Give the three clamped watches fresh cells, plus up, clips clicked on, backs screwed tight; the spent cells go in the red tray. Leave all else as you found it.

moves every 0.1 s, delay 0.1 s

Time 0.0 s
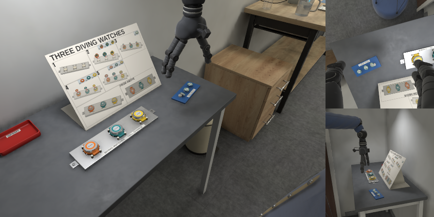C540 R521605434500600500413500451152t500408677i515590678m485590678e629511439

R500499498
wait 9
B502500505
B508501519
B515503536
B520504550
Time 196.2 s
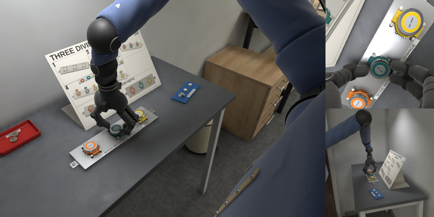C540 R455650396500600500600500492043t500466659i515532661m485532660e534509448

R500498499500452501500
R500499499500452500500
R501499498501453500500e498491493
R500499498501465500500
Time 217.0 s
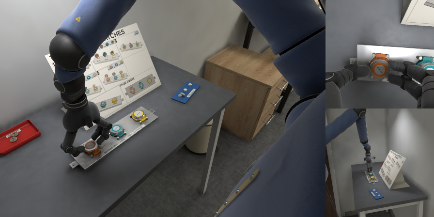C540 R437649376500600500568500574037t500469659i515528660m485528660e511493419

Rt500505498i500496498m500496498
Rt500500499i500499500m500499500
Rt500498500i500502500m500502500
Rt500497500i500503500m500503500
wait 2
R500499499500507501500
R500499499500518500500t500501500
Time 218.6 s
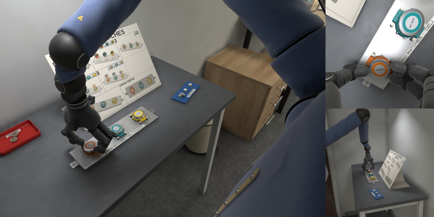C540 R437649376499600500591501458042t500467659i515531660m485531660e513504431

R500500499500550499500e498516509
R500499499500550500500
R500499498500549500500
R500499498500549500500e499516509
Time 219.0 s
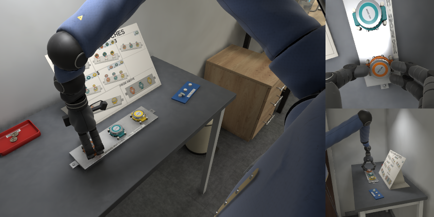C540 R437649376500600500538500407042t500467659i515531660m485531660e513511436

R500500499500550499500
R500499498500550499500e499515509
R500499499500550500500
R500499499501550500500e499515508
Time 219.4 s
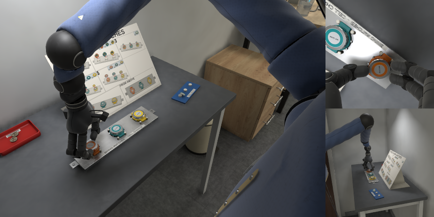C540 R437649376500600500465500406042t500467659i515531660m485531660e513517439

R501499499500550500500
R500499498500550500500e500515508
R501499499500550500500
R500499498500550500500e499514506
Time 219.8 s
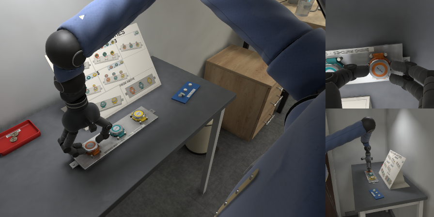C540 R437649376500600500411500454042t500467659i515531660m485531660e513523442

R500500498500550500500
R500499498500543500500e499512505
R500499499500531500500
R500499499500517500500
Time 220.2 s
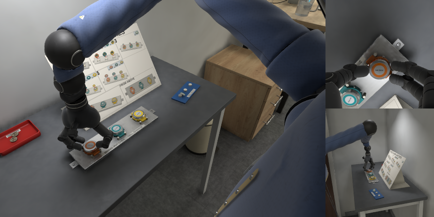C540 R437649376500600500402500519042t500467659i515531660m485531660e513527444

R500499499500507500500
hold
hold
R500499498t500505500i500496500m500496500
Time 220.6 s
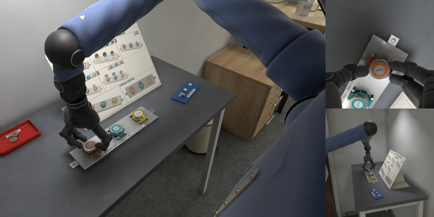C540 R437649376500600500404500529042t500467659i515531660m485531660e513528445

Rt500506500i500495500m500495500
Rt500501500m500495500
Ri500495500m500495500
Rt500501498i500499499m500498499
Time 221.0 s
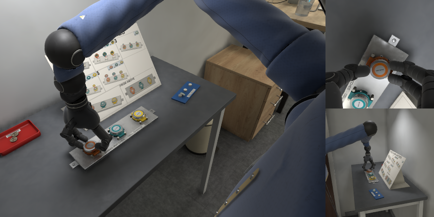C540 R437649376500600500404500529037t500468659i515527660m485528660e513528445

Rt500506497i500497498m500497498
Rt500510496i500495497m500495497
Rt500511496i500494497m500493497
R500499499500498500500i500493497
R500499499500488500500m500492497
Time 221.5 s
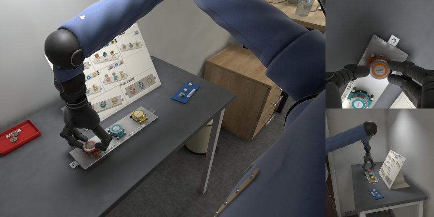C540 R437649376500600500403500526037t500468659i515528660m485528660e513528445

R500499499500475500500e500494497
R500499499500463500500
R500499499500455500500e500489494
R500499499501450500500
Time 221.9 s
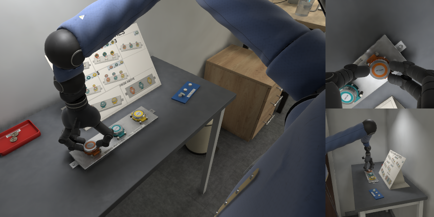C540 R437649376501600499402500479037t500468659i515528660m485528660e513524443

R500499499501450500500e499487493
R500499499500450500500
R499499499500450500500e500488494
R499499499500450500500
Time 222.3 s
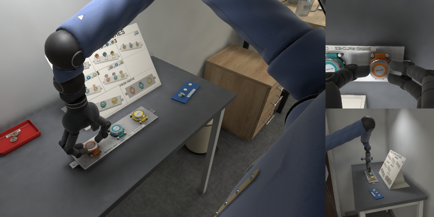C540 R437649376501600500442500418037t500469659i515528660m485528660e513518440

R499499498500449500500e500486492
R499499498500450500500
R499500498500450501500e500487492
R499500498500449501500
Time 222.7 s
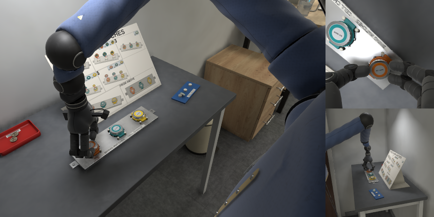C540 R437649376500600500513500401037t500469659i515528660m485528660e513512436

R499499498500449500500e499487491
R499500498500450500500
R499500498500450500500e499486489
R500500498500450500500
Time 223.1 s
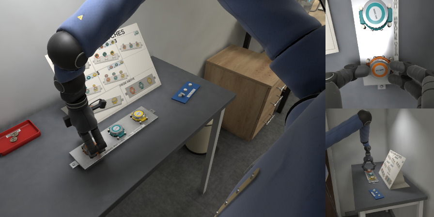C540 R437649376500600500577500436037t500469659i515528660m485528660e512506432

R500500498501450500500
R500500498501449501500e499487488
R500500498500450500500
R500500498500450500500e498487487
